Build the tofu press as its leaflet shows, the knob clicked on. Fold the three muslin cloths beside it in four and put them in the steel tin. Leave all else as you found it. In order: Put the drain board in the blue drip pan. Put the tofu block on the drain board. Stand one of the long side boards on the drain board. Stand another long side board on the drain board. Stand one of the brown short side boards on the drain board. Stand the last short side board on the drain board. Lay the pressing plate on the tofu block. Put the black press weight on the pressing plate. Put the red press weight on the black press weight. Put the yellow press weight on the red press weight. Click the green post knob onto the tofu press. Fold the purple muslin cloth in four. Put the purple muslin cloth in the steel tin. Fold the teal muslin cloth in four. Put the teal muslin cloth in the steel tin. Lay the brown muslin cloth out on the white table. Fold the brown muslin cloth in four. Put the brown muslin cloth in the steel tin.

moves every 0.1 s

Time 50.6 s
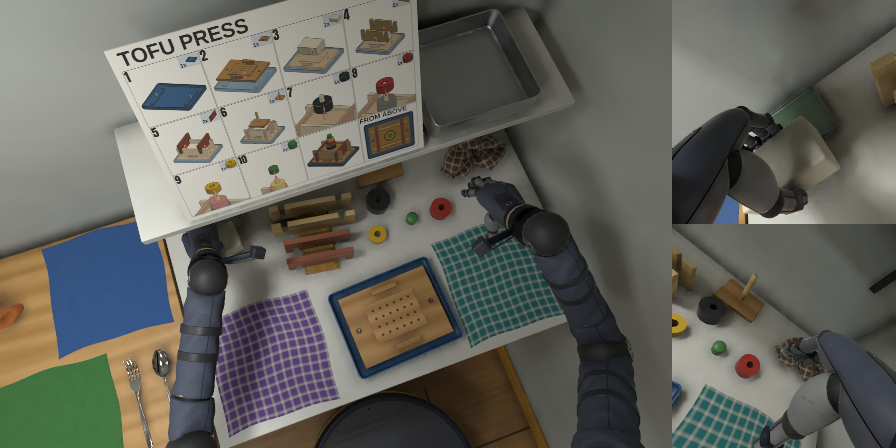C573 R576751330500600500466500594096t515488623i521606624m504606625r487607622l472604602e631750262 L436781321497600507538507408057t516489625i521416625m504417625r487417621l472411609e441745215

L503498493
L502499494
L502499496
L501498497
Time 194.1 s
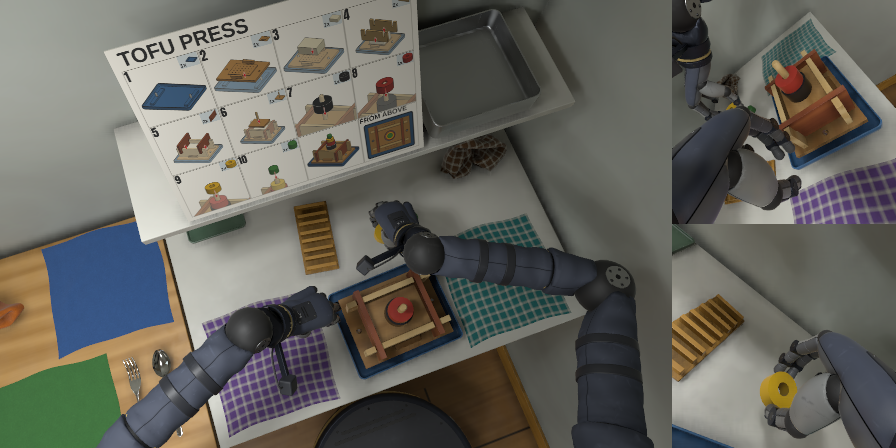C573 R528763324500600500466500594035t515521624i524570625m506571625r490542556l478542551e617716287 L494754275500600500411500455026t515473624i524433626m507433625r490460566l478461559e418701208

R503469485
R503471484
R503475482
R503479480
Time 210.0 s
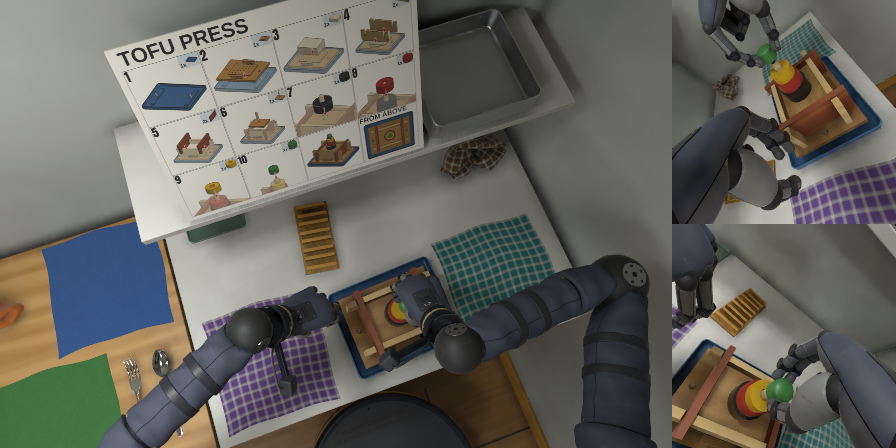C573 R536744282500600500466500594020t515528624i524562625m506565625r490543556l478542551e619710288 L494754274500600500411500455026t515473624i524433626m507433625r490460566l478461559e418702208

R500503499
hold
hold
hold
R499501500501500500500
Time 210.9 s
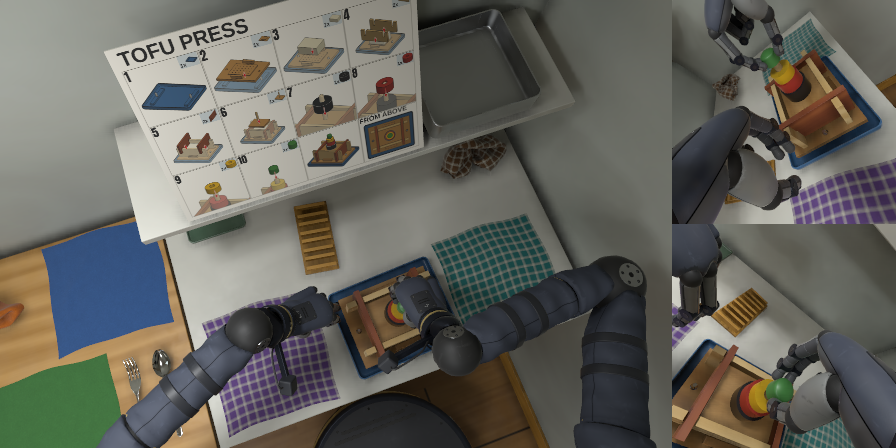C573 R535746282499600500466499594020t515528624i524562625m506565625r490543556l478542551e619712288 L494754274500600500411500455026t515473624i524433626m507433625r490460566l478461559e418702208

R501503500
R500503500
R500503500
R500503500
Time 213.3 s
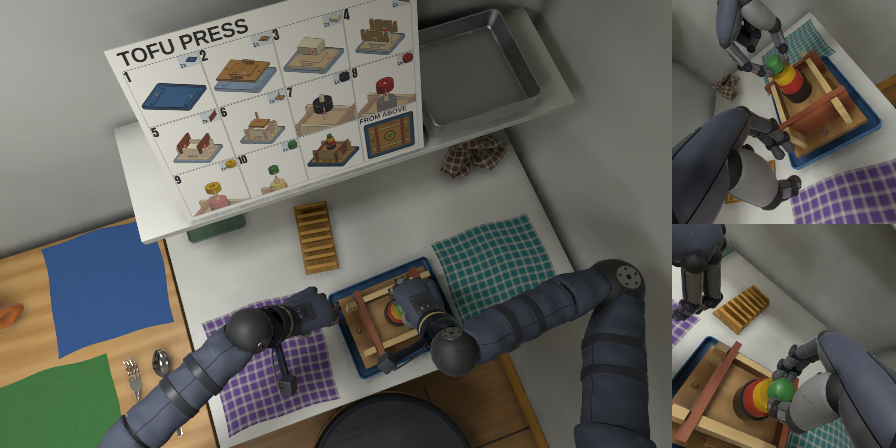C573 R535750282499600501466499594019t515529624i523561625m507564625r490543556l478542551e620714287 L494754274500600500411500455026t515473624i524433626m507433625r490460566l478461559e418702208

hold
R501503500
R501503500
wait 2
R501503500
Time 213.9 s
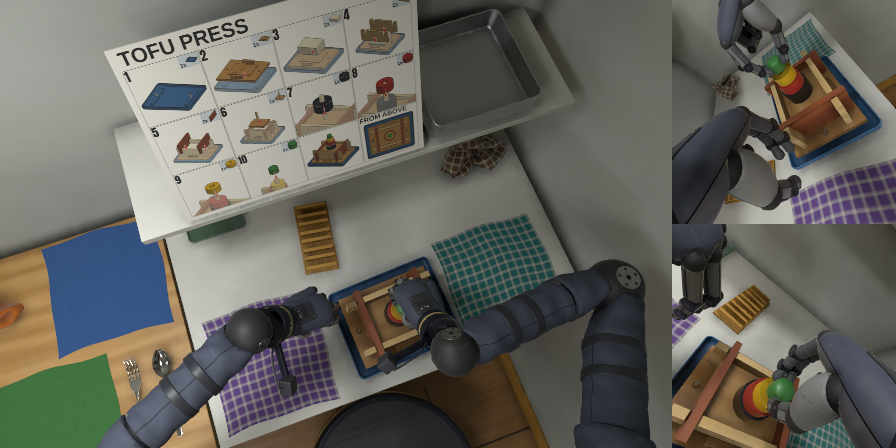C573 R535750282499600501466499594019t515529624i523561625m507564625r490543556l478542551e620715287 L494754274500600500411500455026t515473624i524433626m507433625r490460566l478461559e418702208

R501504500e501497500
R501505500e501497500
R501505500e500502499
R501506500e501504499
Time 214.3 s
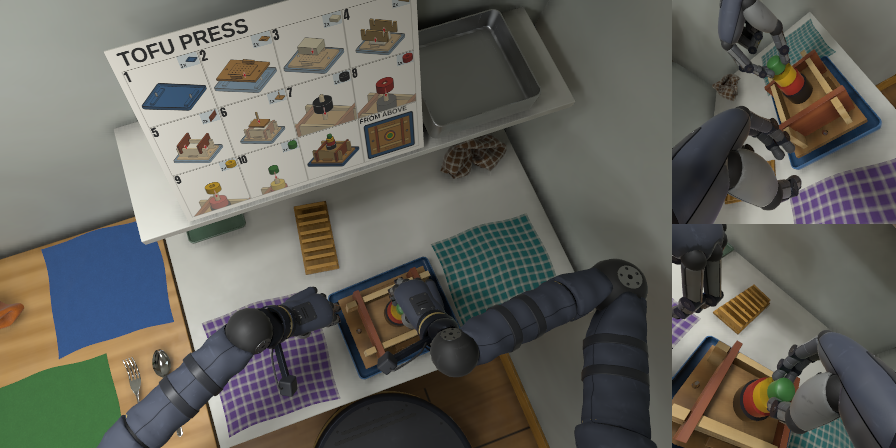C573 R535751282499600501466499594019t515529624i523561625m507564625r490543556l478542551e620714287 L494754274500600500411500455026t515473624i524433626m507433625r490460566l478461559e418701208

hold
hold
R501505500
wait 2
R501503500
R501501500
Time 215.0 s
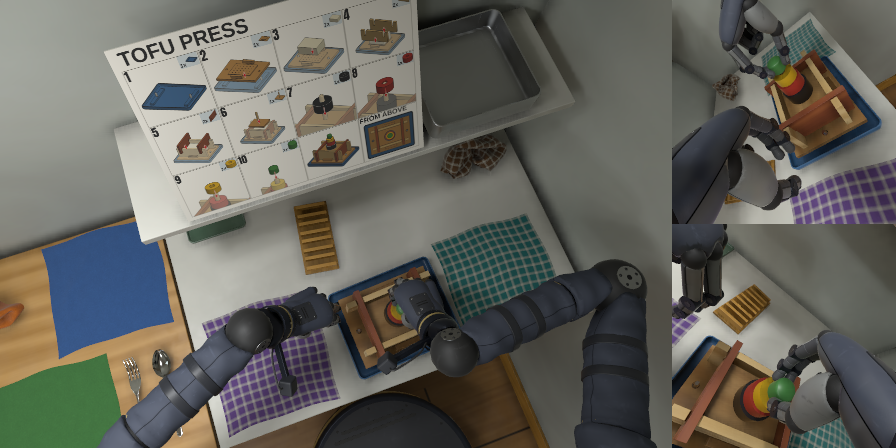C573 R535751282499600501466499594018t515529624i523561625m507564624r490543556l478542551e620714287 L494754274500600500411500455026t515473624i524433626m507433625r490460566l478461559e418701208

R501499500
R501498499
R501497499
R500496500
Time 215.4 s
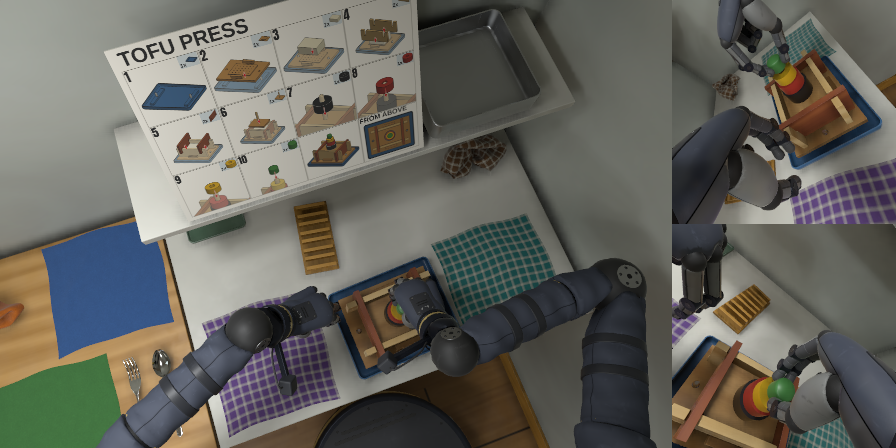C573 R535750282499600500466499594019t515529624i523561625m507564625r490543556l478542551e620714287 L494754275500600500411500455026t515473624i524433626m507433625r490460566l478461559e418701208

R500495500
R501495499t501518494i499494498m499492497
R500496499t501517495
R500496500
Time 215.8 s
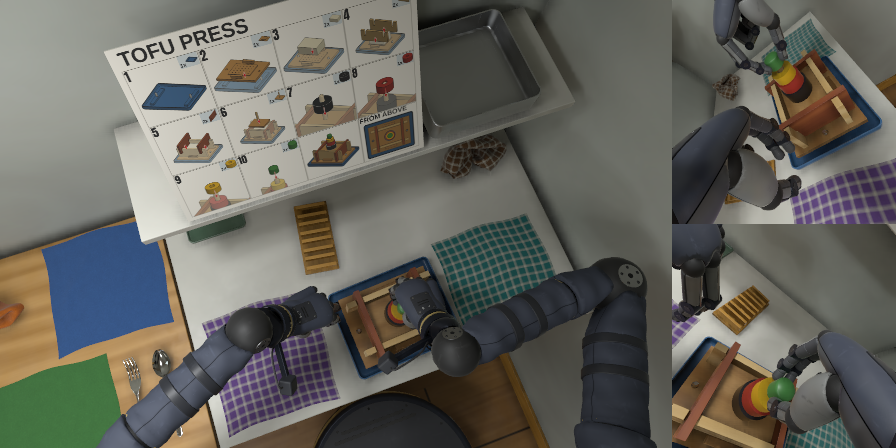C573 R536749282499600500466499594019t515529624i523562625m506565625r490543556l478542551e619713287 L494754274500600500411500455026t515473624i524433626m507433625r490460566l478461559e418701208

Rm500491497
hold
hold
hold
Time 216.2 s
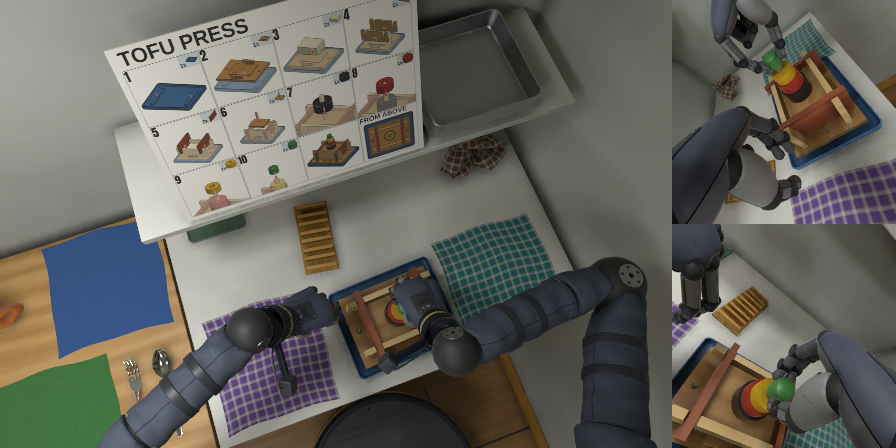C573 R535748282499600500466499594019t515529624i523562625m506565625r490543556l478542551e619712287 L494754274500600500411500455026t515473624i524433626m507433625r490460566l478461559e418701208

hold
R500498499
R500497499
R500496500
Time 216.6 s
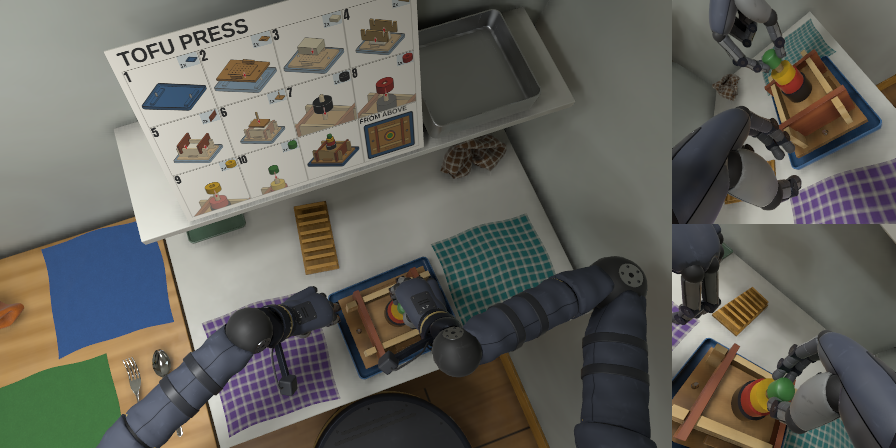C573 R535747282499600500466499594019t515529624i523562625m506565625r490543556l478542551e619712287 L494754274500600500411500455026t515473624i524433626m507433625r490460566l478461559e418701208

R500496500
R500497500
R500498500
hold
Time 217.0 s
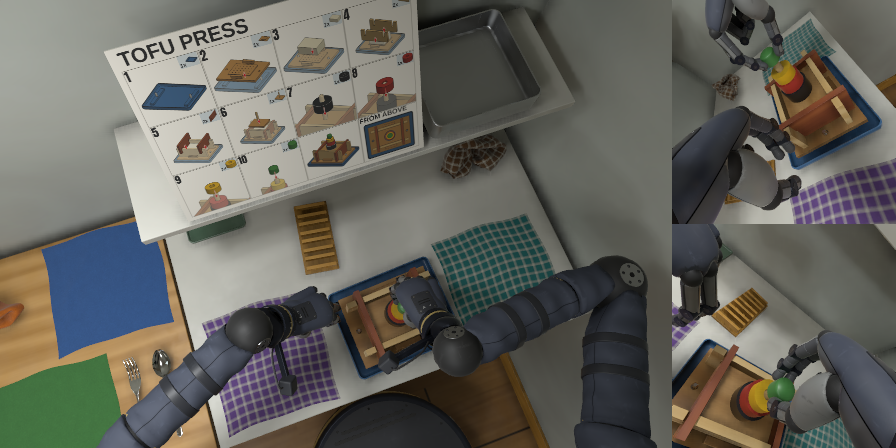C573 R535746282499600500466499594019t515529624i523562625m506565625r490543556l478542551e619711288 L494754274500600500411500455026t515473624i524433626m507433625r490460566l478461559e418701208

R500499500
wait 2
R500501499t500518494i499492498m500490496
R500503499t501520494i499491498m500489496
R500504500i499491497
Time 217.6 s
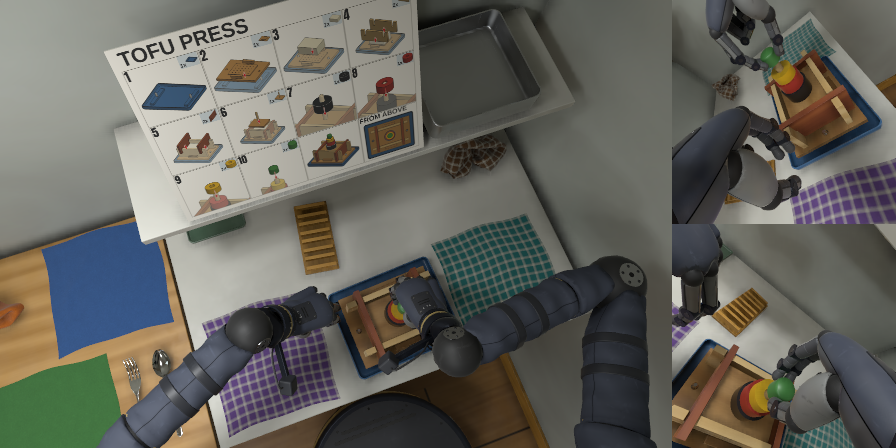C573 R535746282499600501466499594019t515529624i524561625m507565625r490543556l478542551e619712287 L494754274500600500411500455026t515473624i524433626m507433625r490460566l478461559e418701208

R500505500
R500505500
R500505500
R500506500
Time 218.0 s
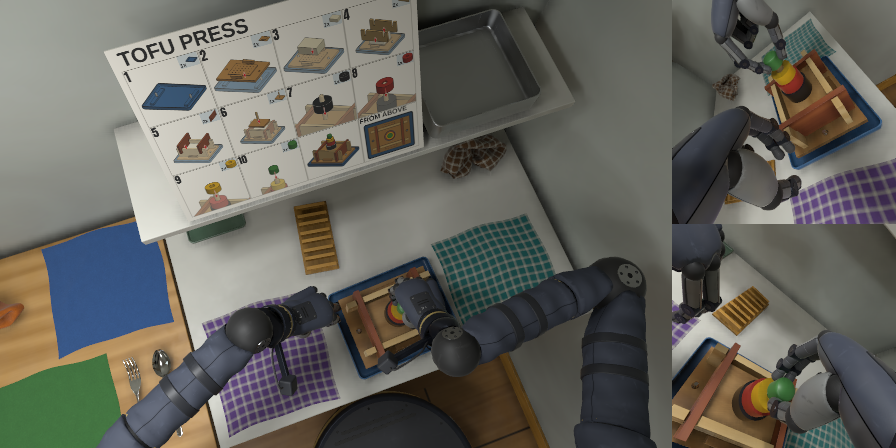C573 R535748282499600500466499594019t515529624i524561625m507565625r490543556l478542551e619713287 L494754274500600500411500455026t515473624i524433626m507433625r490460566l478461559e418701208

R500506500
R500505500
R500505500t502522492i498491497m499488495
R500506500t503525491i498490497m499486495
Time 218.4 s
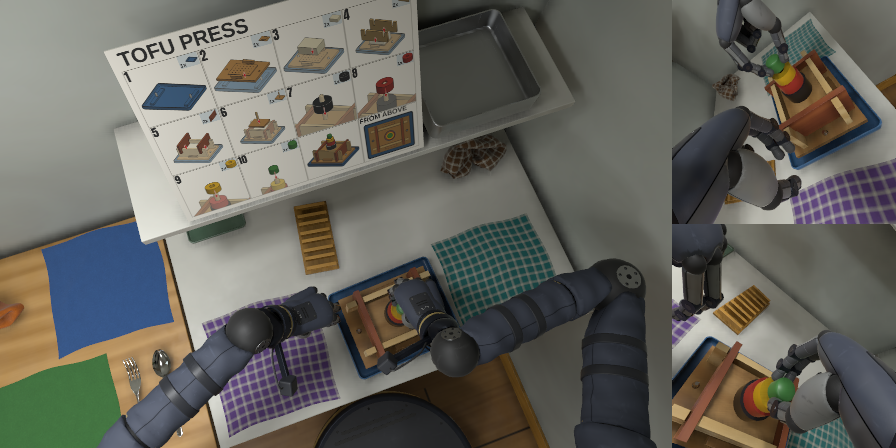C573 R535750282499600501466499594018t515529624i524561625m507565625r490543556l478542551e619714287 L494754274500600500411500455026t515473624i524433626m507433625r490460566l478461559e418701208

R500507500t503528489i498489496m499485494
R500507500t503529489i497488496
R500508500
R501508500m499484493
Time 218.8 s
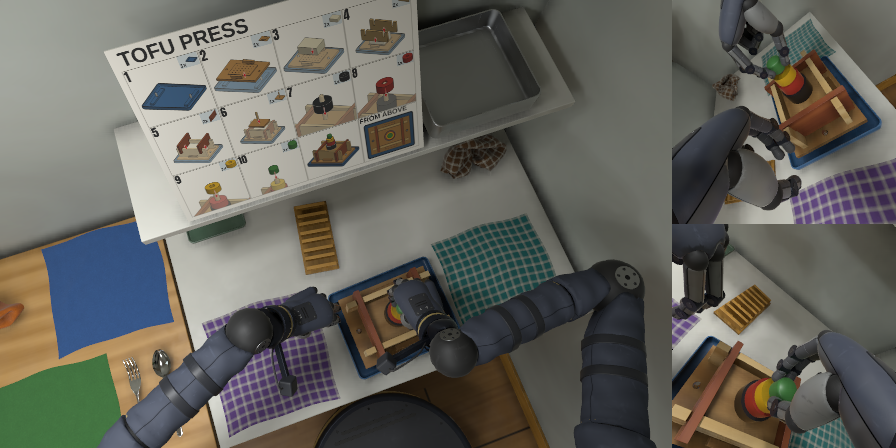C573 R535751282499600501466499594017t516530624i523559624m507565625r490543556l478542551e619715287 L494754274500600500411500455026t515473624i524433626m507433625r490460566l478461559e418701208

R501508500
Ri499491497
hold
hold
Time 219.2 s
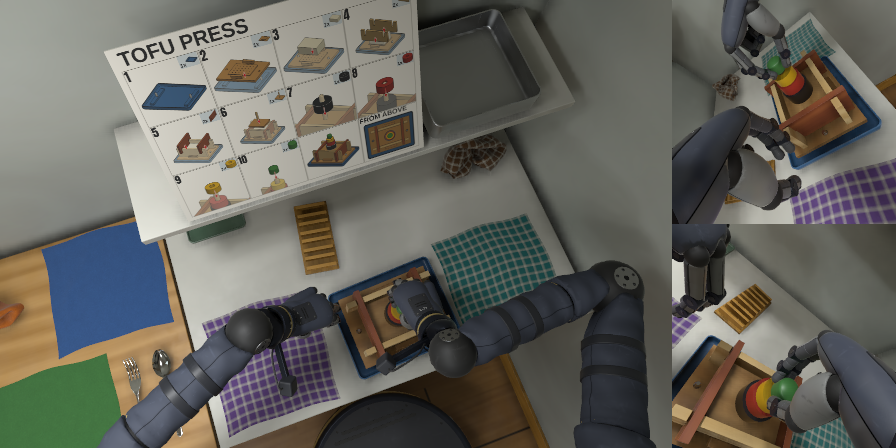C573 R535752282499600501466499594016t516530624i523558624m507565625r490543556l478542551e620715287 L494754274500600500411500455026t515473624i524433626m507433625r490460566l478461559e418701208

R501503500
R501500500
R501498500t501527489i499492497
R501497500t500521493i499494498m499488496
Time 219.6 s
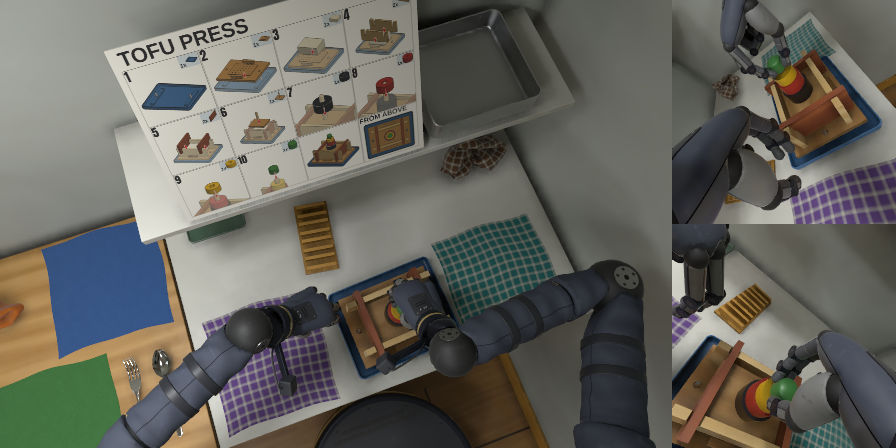C573 R535752282499600501466499594017t516530624i523558624m507565625r490543556l478542551e619715287 L494754274500600500411500455026t515473624i524433626m507433625r490460566l478461559e418702208

R501497500t500507498i499498499m499496498
Rt500499500i500501500m500501500
Rt500498500i500502500m500502500
R501500500t500497500i500503500m501503500
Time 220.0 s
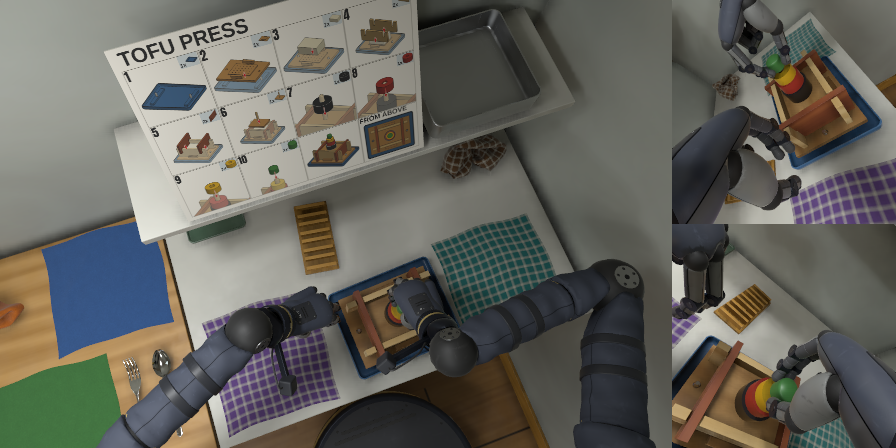C573 R535751282499600500466499594021t516528624i524560625m507567625r490543556l478542551e619715287 L494754274500600500411500455026t515473624i524433626m507433625r490460566l478461559e418701208

Rt500497500
hold
Rt500499500i500501500m500499500
Rt500496500i500506500m500503500r500499501l500499501
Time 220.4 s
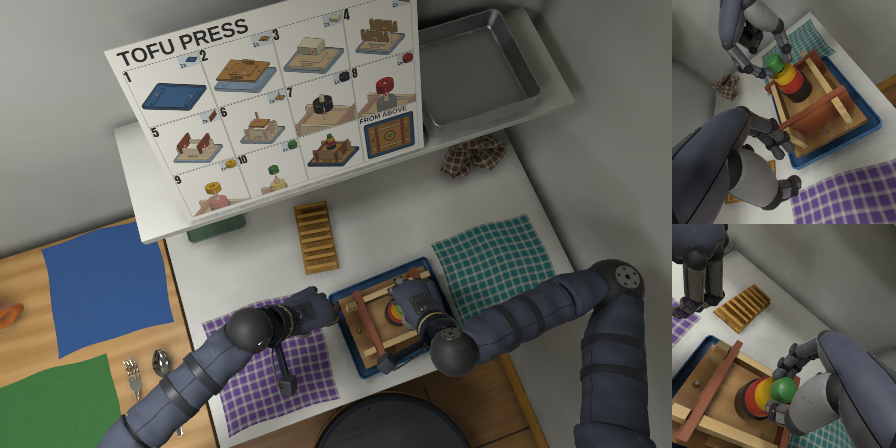C573 R535751282499600500466499594025t516525624i524563625m508569625r490543556l478542551e619715287 L494754274500600500411500455026t515473624i524433626m507433625r490460566l478461559e418701208

Rt499496500i500508500m499503500r500499502l500498504
Ri500507501m499504500r500498506l500499503
Ri500504501r500499504l501499505
R500499500t499497500i500504500m499503500r500499507l501499504
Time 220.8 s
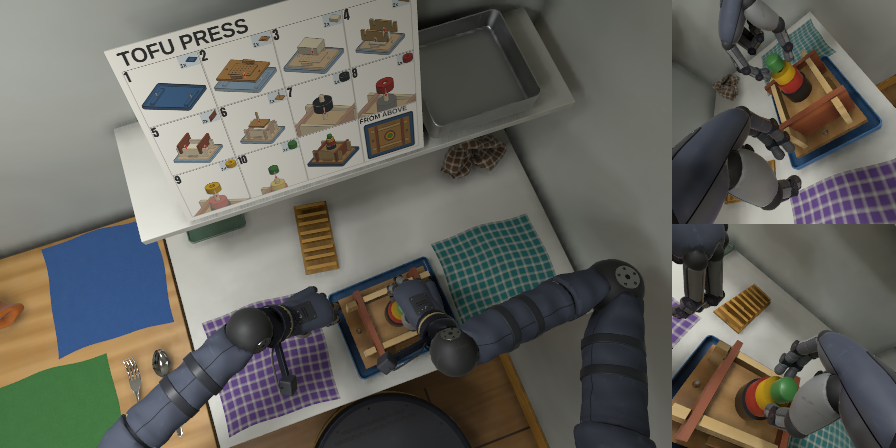C573 R535751282499600500466499594035t516522624i524571625m507572625r490541561l478540555e619715287 L494754274500600500411500455026t515473624i524433626m507433625r490460566l478461559e418701208

R500497500i500503500r500499505l501499504
R500495500r500499503l500500502
R500492499r500500502l500500502e499492502
R500488499l500500501
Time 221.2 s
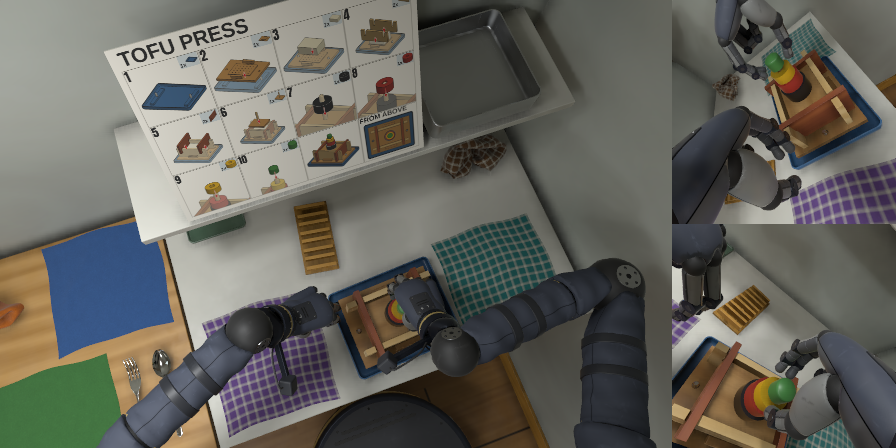C573 R535749282499600500466499594040t515519624i524574625m506574625r490540565l479539559e619713287 L494754274500600500411500455026t515473624i524433626m507433625r490460566l478461559e418701208

R500486500
R500486500499500499500
R500489500
R500492500
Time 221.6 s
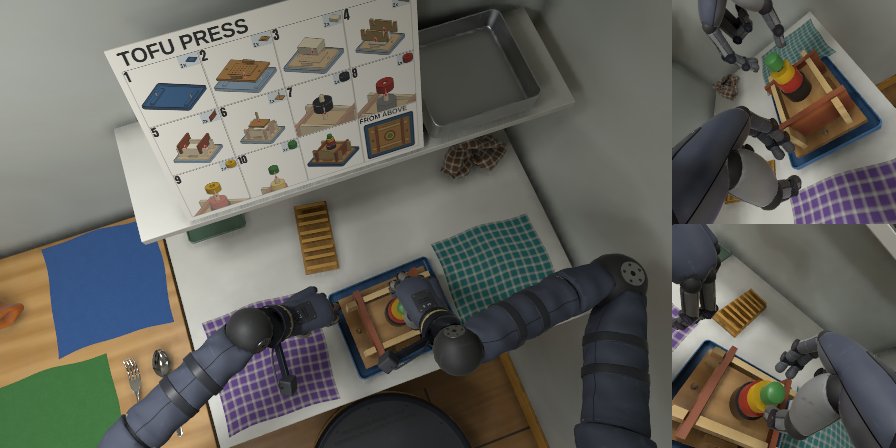C573 R535743282500600500466500594040t515519624i524574625m506574625r490540566l479539560e618710288 L494754274500600500411500455026t515473624i524433626m507433625r490460566l478461559e418701208

hold
hold
hold
Rt505502501i500504500m500501500
Rt528515499i501520500m500513503r500499505l500500501
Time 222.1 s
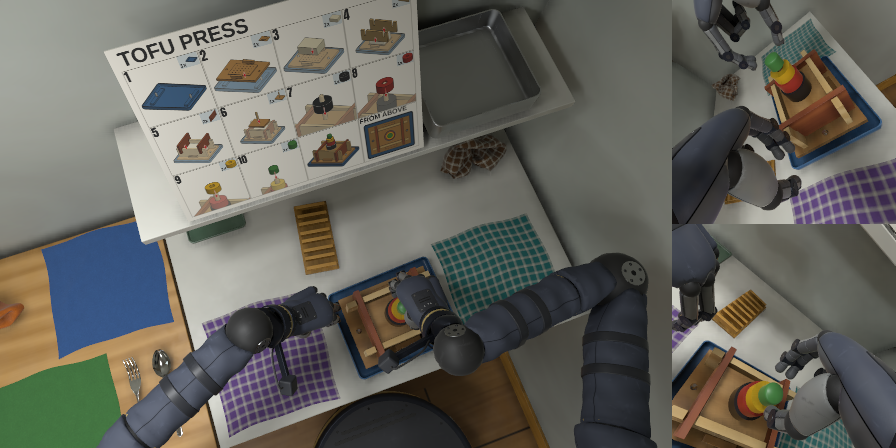C573 R535742282500600500466500594040t516519624i524575625m506575625r490540566l479539560e618709288 L494754274500600500411500455026t515473624i524433626m507433625r490460566l478461559e418701208

Rt548536487i502542493m500538501r498509534l499501516
Rt548556469i503557477m499560490r493551553l493522540
Rt522564456i502544476m498559479r493595532l482565536
Rt495553461i501524482m498535481r495590502l481580510
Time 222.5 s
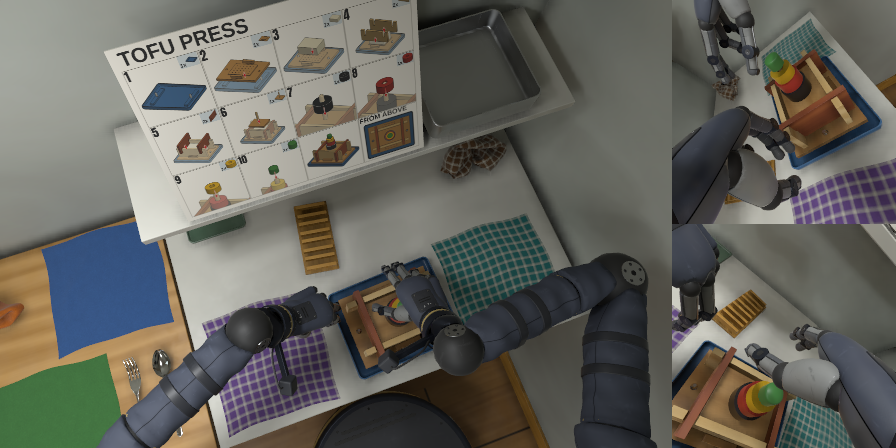C573 R535742282500600500466500594048t569561606i526625613m506624624r486565614l477547590e618709288 L494754274500600500411500455026t515473624i524433626m507433625r490460566l478461559e418701208

Rt486531477i500509492m499514489l487561487
Rt494509492i498500501m500502498r500515489l496525485
Rt496494506i493477518m499480513r500495503l500505495
Rt493479513i490444528m499433515r502456516l502479513
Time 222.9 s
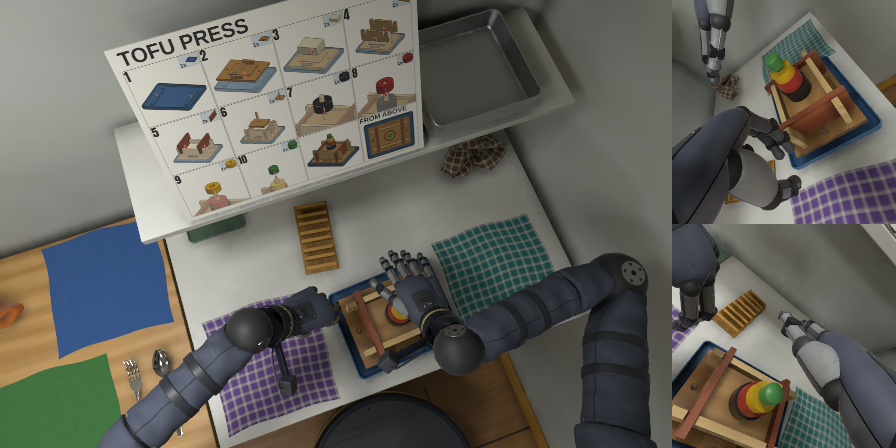C573 R535742282500600500466500594024t560600577i524634606m504643612r483637605l459621588e618709288 L494754274500600500411500455026t515473624i524433626m507433625r490460566l478461559e418701208

Rt481466513i493421520m501404483r505414497l511438511
Rt470456502i498432506m503423455r506414461l517422482
Rt472463494i500461497m503463456r505448447l514442462
Rt480475492i501484496m501492479l509478464
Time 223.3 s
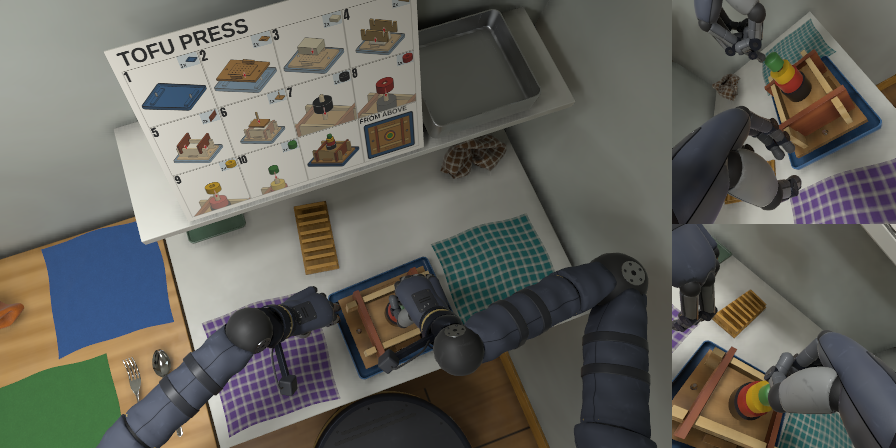C573 R535742282500600500466500594000t532556586i517553626m506545583r489541579l475541579e618709288 L494754274500600500411500455026t515473624i524433626m507433625r490460566l478461559e418701208

Rt491490496m500498493l504497484
Rt497497499i501496499m500500495r500500497l501500494
Rt498498499i500499500m500500496l500501496
R501501500
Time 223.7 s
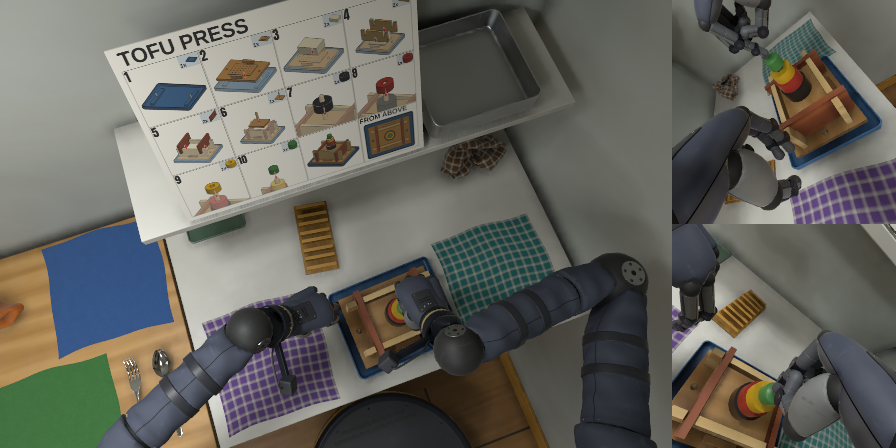C573 R535742282500600500466500594000t523545582i518548625m506544575r490540566l478538561e618709288 L494754274500600500411500455026t515473624i524433626m507433625r490460566l478461559e418701208

R503501500
R503502500
R503502500
R502503500
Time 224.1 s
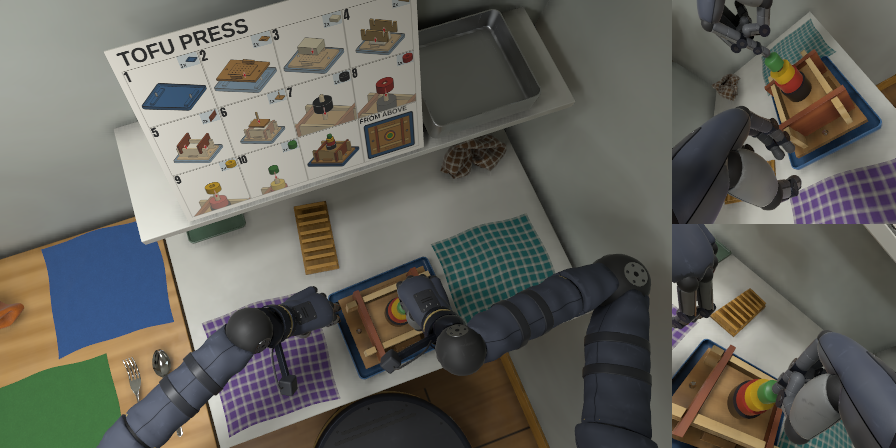C573 R536743282500600500466500594000t521544581i517547624m506543574r490540566l478539560e619710288 L494754274500600500411500455026t515473624i524433626m507433625r490460566l478461559e418701208

R502503500i500501500
R501503500
R500504500
R500505500i499502501
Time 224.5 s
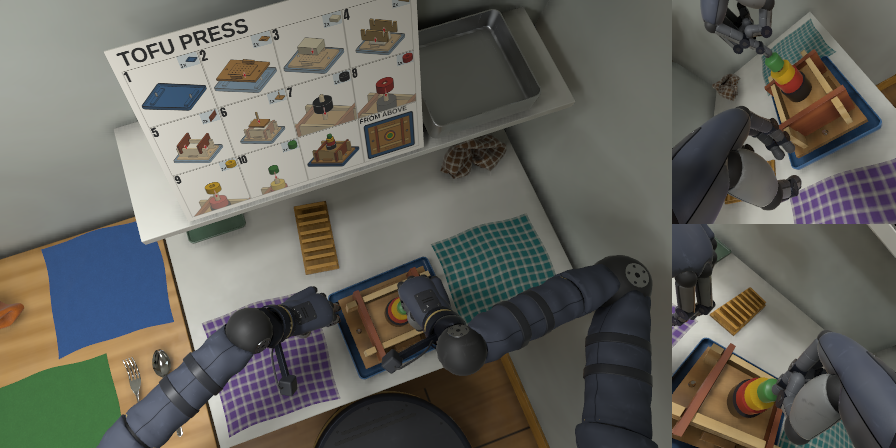C573 R537744282500600500466500594000t521544580i518546624m506543574r490540566l478539560e620710287 L494754274500600500411500455026t515473624i524433626m507433625r490460566l478461559e418701208

R500506499
R501506499
R501507500i499504501
R501508500
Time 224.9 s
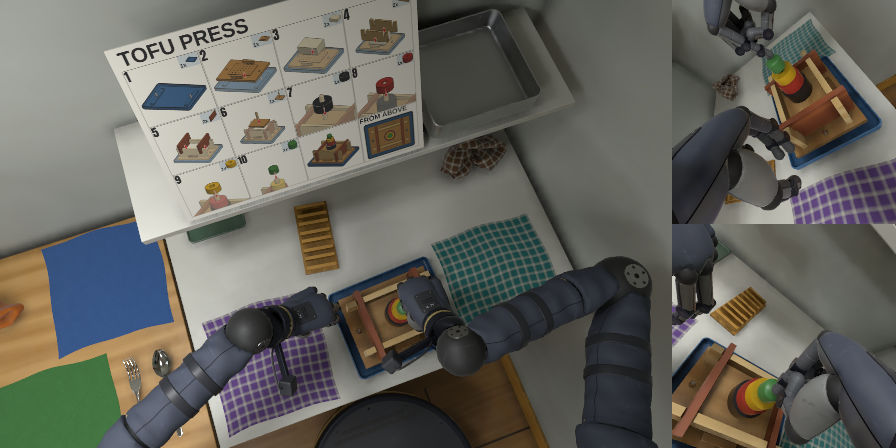C573 R537745282500600500466500594000t521544580i518546624m506543574r490540566l478539560e620711287 L494754274500600500411500455026t515473624i524433626m507433625r490460566l478461559e418701208

R501508500
R501508499i499505502
R501508499i499506502
Ri499505502
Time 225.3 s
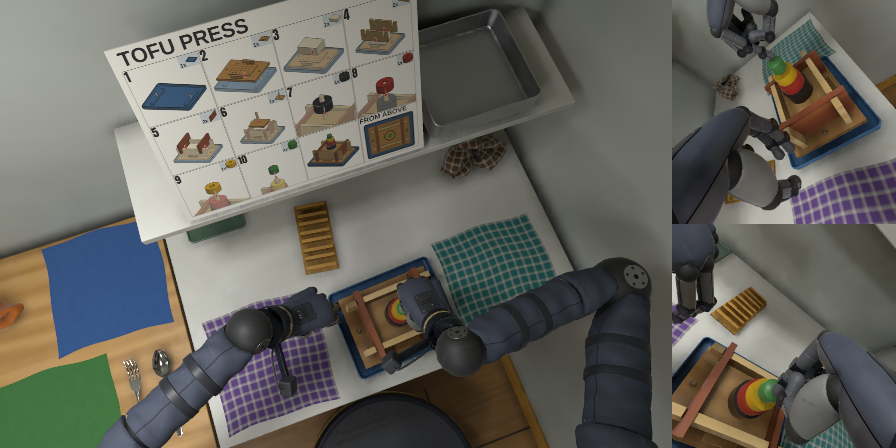C573 R537746282499600500466500594000t521544580i518545624m506543574r490540566l478539560e621712287 L494754274500600500411500455026t515473624i524433626m507433625r490460566l478461559e418701208

Ri499506502
R501506501i499505502
Ri499507502
R501505500
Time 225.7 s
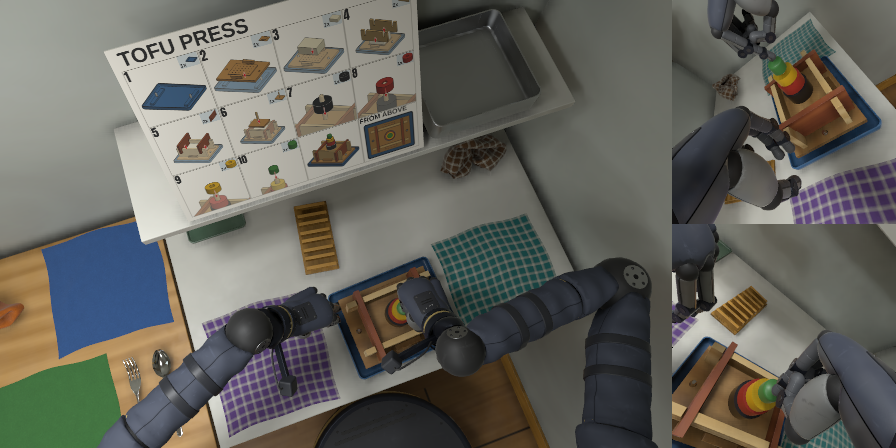C573 R537746282499600500466500594000t521544580i518545623m506543574r490540566l478539560e621712287 L494754274500600500411500455026t515473624i524433626m507433625r490460566l478461559e418701208

R501502500i498508503
R501500500i498508503
R500498500
R500497500
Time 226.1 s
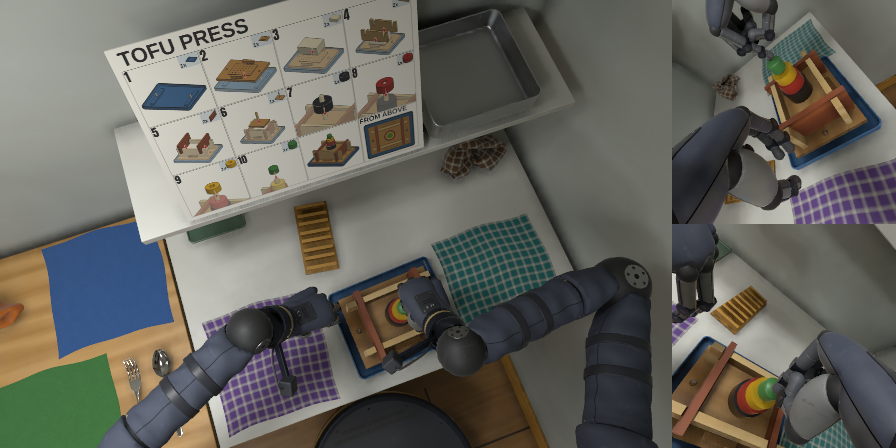C573 R537745282500600500466500594000t521544580i517548625m506543574r490540566l478539560e620711287 L494754274500600500411500455026t515473624i524433626m507433625r490460566l478461559e418701208

R500496501i499504501
R499495501i499504501
R498494501
R497494501i500497499
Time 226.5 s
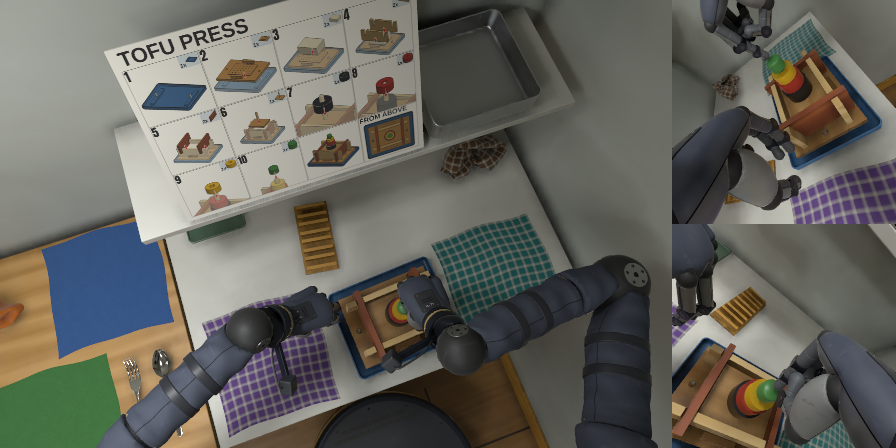C573 R537743282500600500466500594000t521544580i516554626m506543574r490540566l478539560e619710288 L494754274500600500411500455026t515473624i524433626m507433625r490460566l478461559e418701208

R498496501i501495499
R499498500
R499499500i500497499
hold
